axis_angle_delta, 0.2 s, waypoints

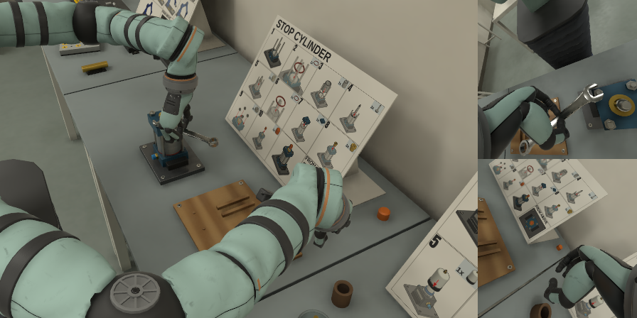R 584 -344 108, 0 0 -100, 94 34 0, 6, tips 15 26 91, 15 53 92, 6 36 62. L 468 6 140, 40 24 -88, 75 47 47, 3, tips 14 -27 91, 15 -47 91, 5 -38 53. Camera 221 -711 687, 36 68 -64, 88 -47 0

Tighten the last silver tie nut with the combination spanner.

right position: 0.0 0.0 0.0; rotation: -0.99 -0.15 -0.07 0.1; gripper: 0.6; thumb: 0.0 -0.1 0.0; middle: 0.0 0.0 0.0
left position: 0.1 0.0 -0.3; rotation: -0.23 -0.35 0.91 0.3; gripper: 0.0; thumb: 0.1 -0.8 -0.4; index: 0.1 0.5 -0.2; middle: 0.0 0.0 0.0
